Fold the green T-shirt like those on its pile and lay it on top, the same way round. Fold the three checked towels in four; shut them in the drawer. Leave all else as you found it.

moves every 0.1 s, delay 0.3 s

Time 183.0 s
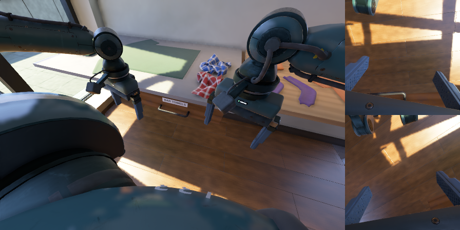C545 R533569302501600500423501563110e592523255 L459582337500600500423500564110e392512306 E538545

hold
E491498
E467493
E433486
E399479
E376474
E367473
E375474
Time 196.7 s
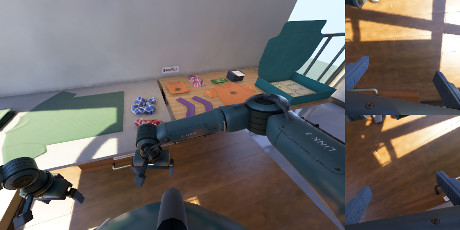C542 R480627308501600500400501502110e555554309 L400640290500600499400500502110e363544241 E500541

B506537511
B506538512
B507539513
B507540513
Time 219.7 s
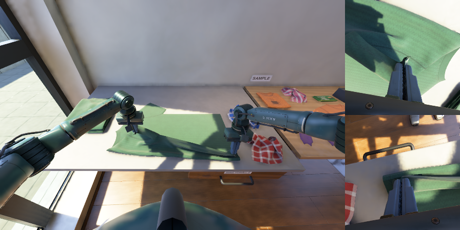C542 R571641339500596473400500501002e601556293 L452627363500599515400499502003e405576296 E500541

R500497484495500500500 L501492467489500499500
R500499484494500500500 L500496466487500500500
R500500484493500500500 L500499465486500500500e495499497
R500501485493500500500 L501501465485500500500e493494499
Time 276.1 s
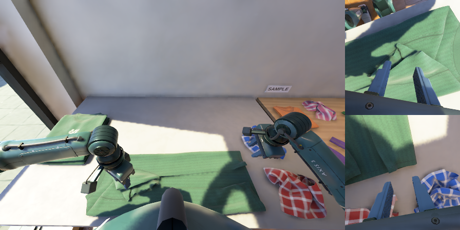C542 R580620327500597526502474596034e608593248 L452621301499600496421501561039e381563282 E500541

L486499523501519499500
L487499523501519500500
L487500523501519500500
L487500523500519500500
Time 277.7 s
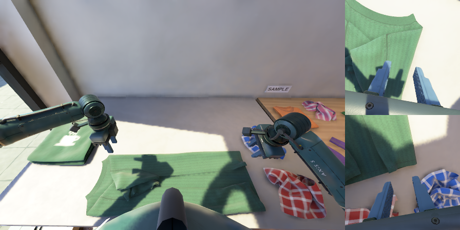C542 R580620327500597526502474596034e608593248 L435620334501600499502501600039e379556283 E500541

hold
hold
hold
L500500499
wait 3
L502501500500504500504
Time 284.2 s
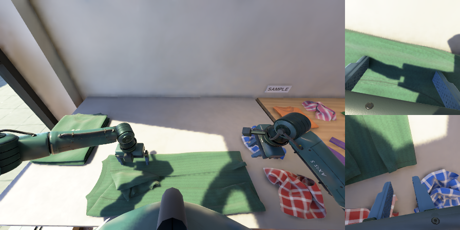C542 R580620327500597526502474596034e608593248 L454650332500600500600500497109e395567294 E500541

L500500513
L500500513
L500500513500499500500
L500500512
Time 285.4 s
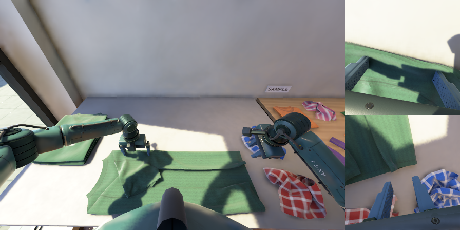C542 R580620327500597526502474596034e608593248 L454649344500600500600500498109e401568298 E500541

L499501501
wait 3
R496500495499504500500e503496501 L501491501500500500497
R491500490498508500505e506493502 L501481501500501500490
R484499485496512501500e506492505 L502473502500501500490
R478500481495516501500e504493508 L505471501500500500488
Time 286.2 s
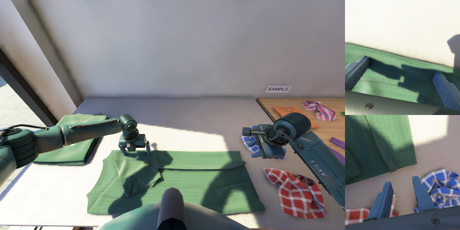C542 R580620327500597526502474596034e608593248 L454650344500600500600500498109e401568298 E500541

R472500480496518501500e501495512 L514473503501500500500
R469501482496518502503e497498515 L524477504502500500490
R465501483496518503500e492501518 L536481504503500500500
R462500484497518503500e487503521 L545483505503500500490
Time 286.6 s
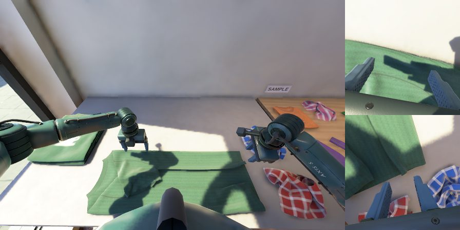C542 R573620321504598521518479596039e610591250 L455640344500600500600500497088e399563298 E500541

R461500484497518502500e484505523 L551486505503500500500
R461501485496519502503e482505525 L554487505503499500490
R463501486496519503500e482503524 L553490504503499500500
R467500487497518503500e483503521 L549493504503500500494
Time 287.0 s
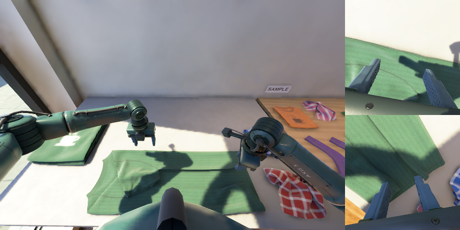C542 R557620314506599514546485587042e606591260 L471630346500600505600500497068e411561305 E500541

R472500487497518502500e486501518 L541496503503500500500
R476501488498519502500e489499514 L535498502503500500500
R479503489498519503500e491500510 L530500502
R479504489499519503500e490503508 L529501502502500499497
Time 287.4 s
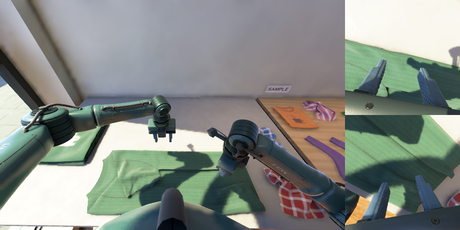C542 R542620308507599508568490573045e599592269 L493626347500600509600500498054e427560310 E500541

R481505489499519502500e489505506 L527501502
R481506490499519502500e489506503 L526501501502500500500
R483508491499519503500e491506501 L524502501502500500500
R484510491499519503500e494504502 L523503501502500500497
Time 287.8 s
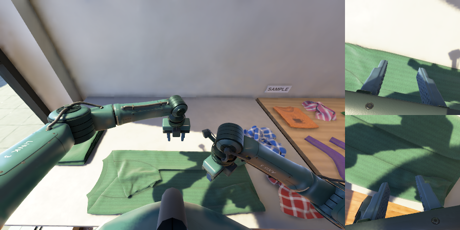C542 R533621303505600504585493552045e594593273 L505626348500599512600500498051e439561310 E500541

R486511491499519502500e496502502 L521504502502500500500
R488511492499518502500e498500502 L519504501502500500500
R491510493499516502500e501498501 L515505501
R494509494499514502500e503497501 L512505500501500500500
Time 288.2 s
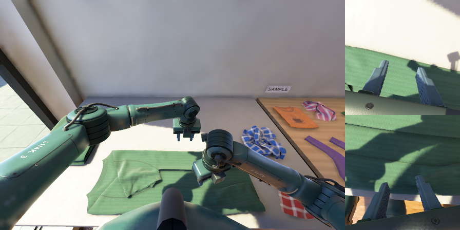C542 R526625299503600501596497526045e591595274 L516627348500599514600500498048e449561310 E500541

R496507496500511502500e503497501 L509504500
R497506497500508501500e503498501 L506504500501500500500
Re501498501
hold
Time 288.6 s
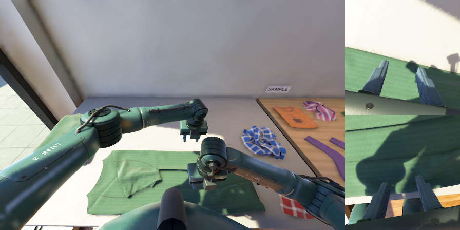C542 R522629297501600500600499504045e592594274 L522629349500599516600500498048e455562308 E500541

hold
hold
R500500500500501500500
B494495499
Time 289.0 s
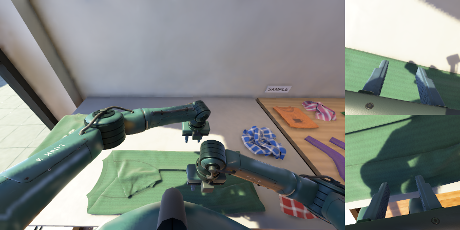C542 R522630296500600500600500499045e592594275 L523630349500599517600500498048e455563308 E500541

B486488497
B480483496
B482485497
B489491499
B497495500
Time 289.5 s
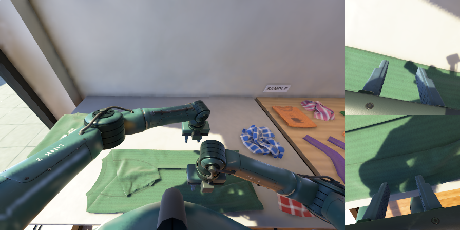C542 R522630296500600500600500498045e593594274 L523630348500599517600500499048e456562307 E500541

B501493500
B502487500
B501481500
B500476500
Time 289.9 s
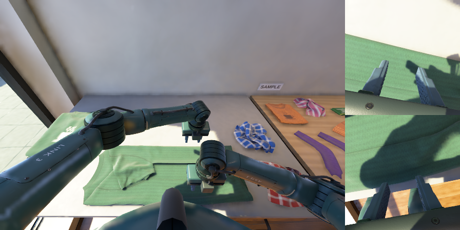C542 R522630296500600500600500498045e592594275 L523630349500599517600500498048e456563308 E500541

B499471500
B500467500
R501500500 B500465500
B500464500
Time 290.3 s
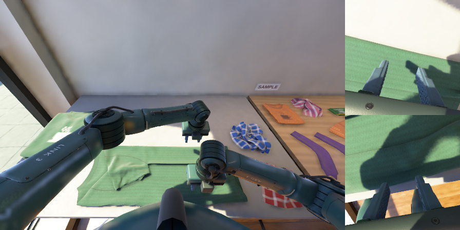C542 R522630296500600500600500498045e594594274 L523630349500599517600500498048e457562308 E500541

B500463500
B500463501
B500465501
B500468500
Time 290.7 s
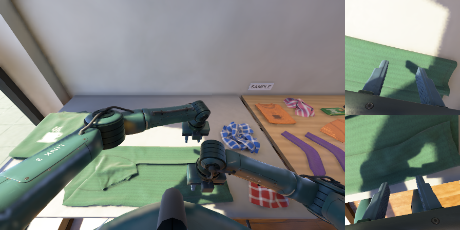C542 R522630296500600500600500498045e594594274 L523630349500599517600500498048e458562308 E500541

B500471500
B500475500
B500480500
B500485500
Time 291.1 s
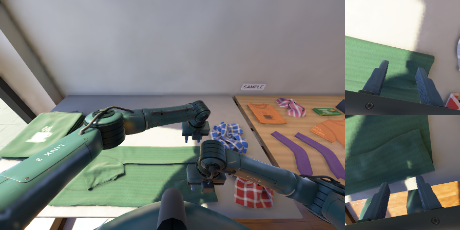C542 R522630296500600500600500498045e593594275 L523630349500599517600500498048e457562308 E500541

B500491500
hold
hold
R499505501 L499505500
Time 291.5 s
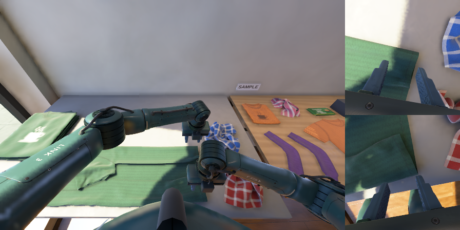C542 R522630296500600500600500498045e592594274 L523630349500599517600500498048e455562308 E500541

R499511501e503497502 L499511501
R499518501e504495503 L499518501
R499522503e503497500 L499522502
R499524502 L499525501
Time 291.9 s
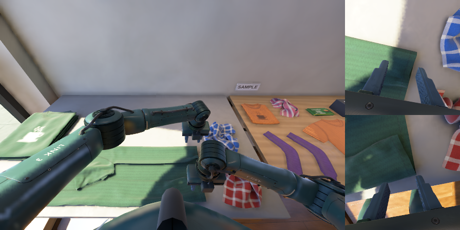C542 R522631296500600500600500498045e593594275 L523632349500599517600500499048e456564308 E500541

R500525501 L500524500501500499500
R500523500 L500522499
R500519500 L499518500
R499514499 L499514500
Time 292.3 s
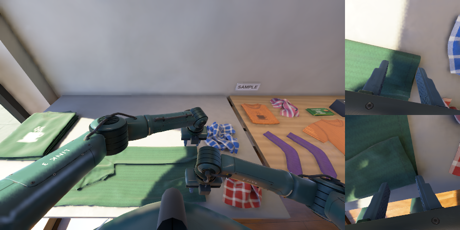C542 R521640297500600500600500498045e593593274 L522640349500599517600500499048e458567306 E500541

R500510500 L500509500
R500505500 L500505500
L501501500500500500497
L500500500500500500508
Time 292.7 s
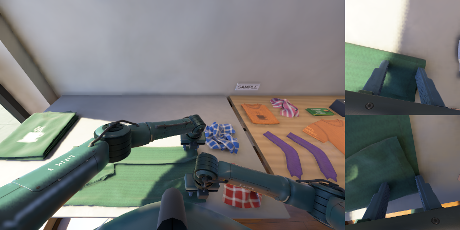C542 R521648297500600500600500498045e593595272 L522647349501598517600499498048e459571304 E500541

L500500500500500500490
hold
L500500500500500500504
hold
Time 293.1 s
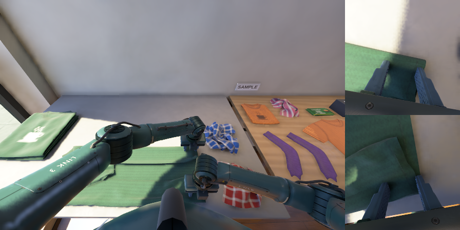C542 R521649297500600500600500498045e593595272 L522649349501598517600499498046e460572303 E500541

hold
hold
hold
hold
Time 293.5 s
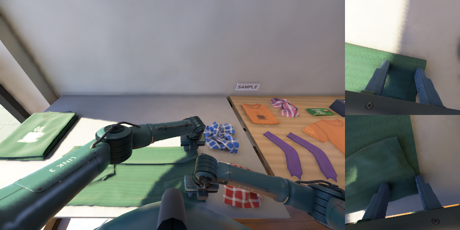C542 R521649297500600500600500498045e593595272 L522649349501598517600500498046e459572303 E500541

L501500501
hold
L501499500
hold
L500500500
hold
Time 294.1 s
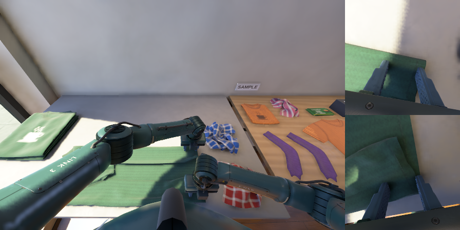C542 R521649297500600500600500498045e593595272 L522649349501598517600500498046e460572303 E500541

R500501500 L500501500
R500502500 L500502500
R500503500 L500503500
R500503500 L500503501
R500503500 L500504501
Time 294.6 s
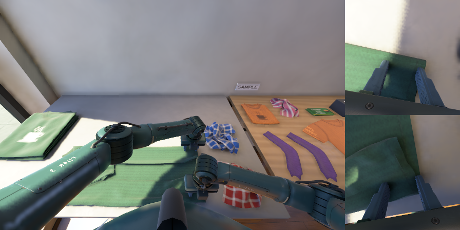C542 R521649297500600500600500498045e593595272 L522649349501598517600500498046e460572303 E500541

R500503500
L500503500
hold
R500503500
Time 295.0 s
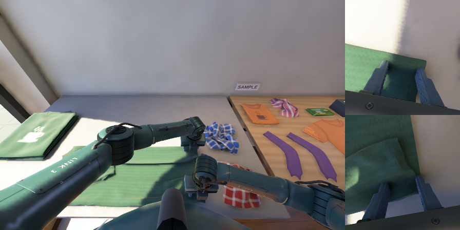C542 R521650297500600500600500498045e593596272 L522650350501598517600499498046e461572303 E500541

hold
R500502500500500500495 L499504500500500500494
R499502500
R498503500500500500493 L498503500500500501492
L497503500
R499503500499500501495 L497503500500500500495
R498502500 L496504500
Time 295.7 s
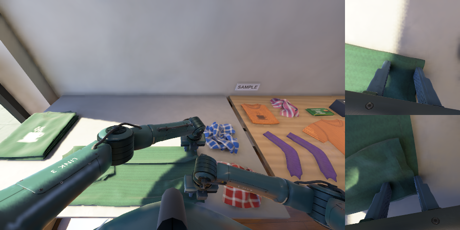C542 R521650298500600500600500498036e592596272 L522650350501598518600499498036e461572303 E500541

R498503500500500500494 L497504501499500500495
R497503500 L496503500
R497502500500500500494 L497503500500500501494
L496504500
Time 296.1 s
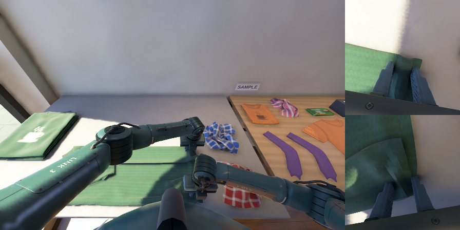C542 R520650298500600500600500498031e592596272 L522650350501598518600499498030e459572303 E500541

R498503499500500501495 L497504500500500500495
R497503499 L497503500
R497502499499500500494 L497503500500500500494
R497503499 L496504501
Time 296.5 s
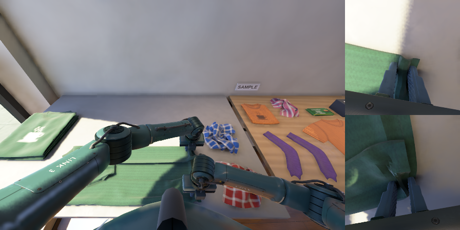C542 R519650298501600500600499498016e591596272 L521650350501598518600500498016e458572304 E500541

R498503500500500500497 L497504501500500501496
R498503500 L496503500
R498503500
R497503500 L496504501
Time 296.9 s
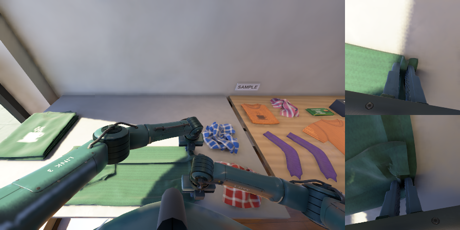C542 R519650298501600500600499498007e590597273 L520650350501598518600499498009e458573304 E500541

hold
hold
R499502499
hold
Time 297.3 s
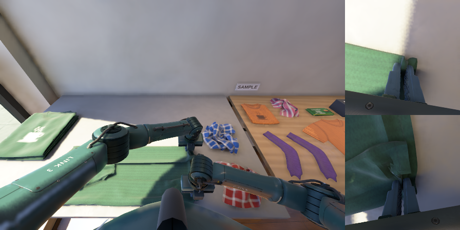C542 R518650298501600500600499498006e589597273 L519650350501598518600499498009e457573304 E500541

R499503500499500501495
hold
hold
R500503500500500500500
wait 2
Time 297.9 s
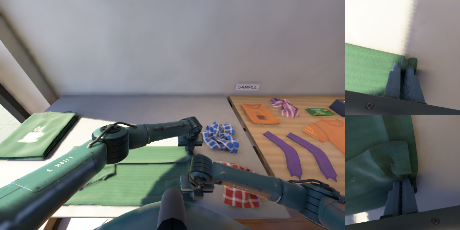C542 R518650298500600500600500498003e589597273 L519650350501598518600499498009e457573304 E500541

hold
R498498499 L495499500
R496492499 L492493500499499501500
R492484500 L490485500
R489478500 L489479499
R487477500 L486478499
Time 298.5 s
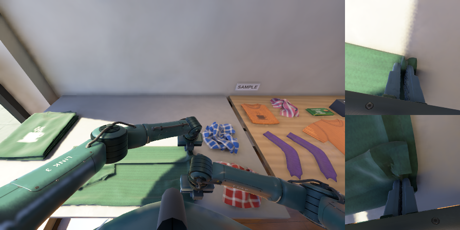C542 R517649297500600500600500498003e589597273 L518649349500599517600500498009e455572305 E500541

R485479500e487495516 L484479500
R485482501e489490520 L485481501
R487485500e490487520 L487484500
R490489500e493489516 L490489500
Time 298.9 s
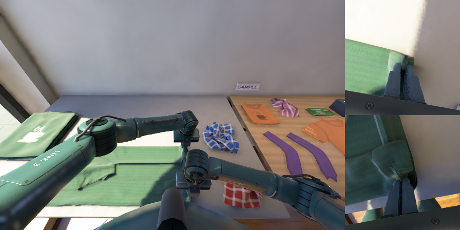C542 R512639297500600500600500498003e585596278 L512640349500599517600500499009e446568308 E500541

R492492500e494492511 L492493500
Re497496506 L496496500
hold
R500500500
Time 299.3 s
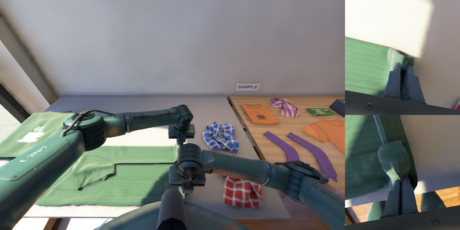C542 R507634297500600500600500498003e581591285 L508634350500599517600500499009e441565309 E500541

L500500500
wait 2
R496495500e496493507 L496495500
R491489500500500499500e491486516 L492489500500500499500
R484482500500500498500e483479524 L486481500500500497500
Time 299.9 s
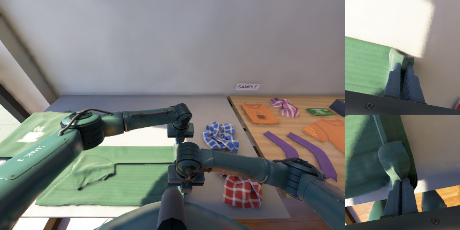C542 R507634297500600500600500498003e581591286 L507634350500599517600500499009e440565309 E500541

R481477500499500497500e478474527 L482477500500500497500
R479474500499500497500e474469528 L480474501501500497500
R479475500499500497500e473466527 L481474500500500496500
R479475500500500496500e471463525 L480474500500500495500
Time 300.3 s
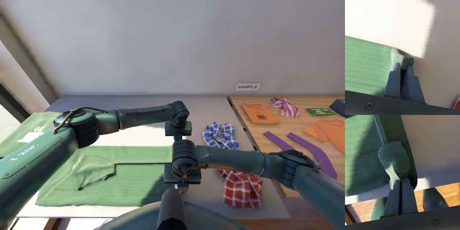C542 R502628298502600500600498498003e575583295 L503628350502599517600498499009e432562310 E500541

R479475500500500495500e470463521 L479475500500500495500
R481477500500500495500e471466516 L481478500500500496500
R483481500500500496500e476471511 L484481500500500496500
R488486501e482476507 L488485500500500497500
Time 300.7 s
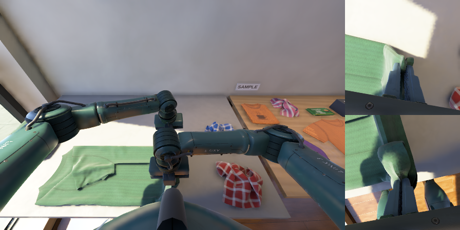C542 R495619298507600500600493498003e566572303 L496619350507598517600493498009e423559309 E500541

R491490501499500498500e487484504 L491490500
R495495500e493492502 L495496500500500499500
Re497499500
L500500500
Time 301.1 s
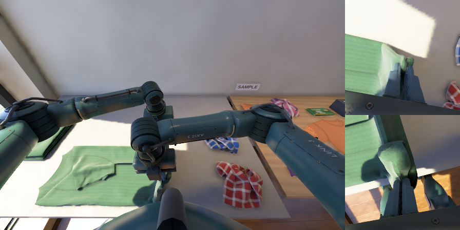C542 R487610298513599500599487498003e555558309 L488610350513598518599487499009e413555307 E500541

hold
hold
hold
hold
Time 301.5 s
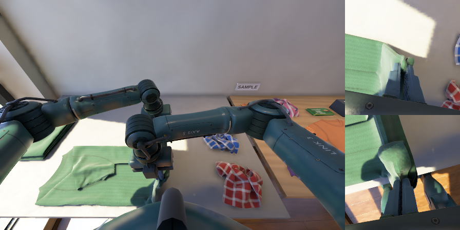C542 R486609298514599499599486498003e554558309 L487610350514597518599486498009e412555307 E500541

hold
B500502500
B500506500
B500511500
B500515500
B500518500
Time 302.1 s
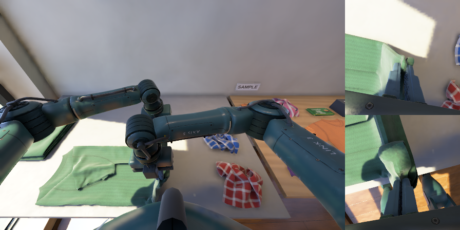C542 R486609298514599499599486498003e554558309 L487610350514597518599486498009e412555307 E500541

B500521500
B500523500
B500526500
B500529500
